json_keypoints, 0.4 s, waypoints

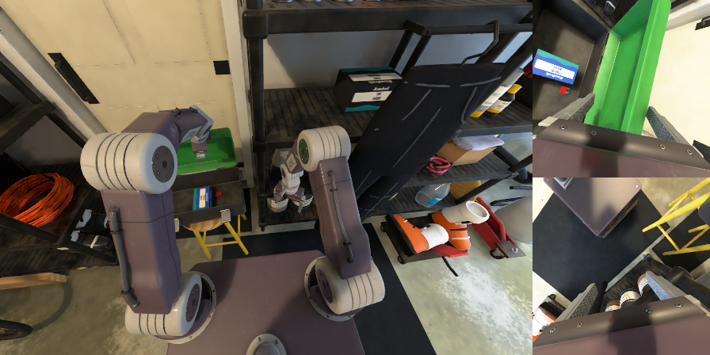R 420 -155 700, 1 -5 -100, 51 86 -4, 104. L 597 216 957, 56 31 -77, 78 12 62, 110. Head -6 52. Camera 17 -8 1445, 61 -6 -79, -10 -99 0
{"right": {"points": [418.7, -148.7, 819.8, 388.3, -208.1, 702.4, 451.6, -101.7, 697.6]}, "left": {"points": [529.7, 178.5, 1048.7, 647.5, 223.8, 996.8, 546.6, 207.7, 916.5]}, "head": [-0.105, 0.907]}

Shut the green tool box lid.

{"right": {"points": [418.4, -148.6, 820.0, 388.1, -208.0, 702.6, 451.4, -101.5, 697.8]}, "left": {"points": [487.0, 164.6, 1051.3, 603.5, 215.9, 1002.2, 502.8, 202.5, 921.2]}}
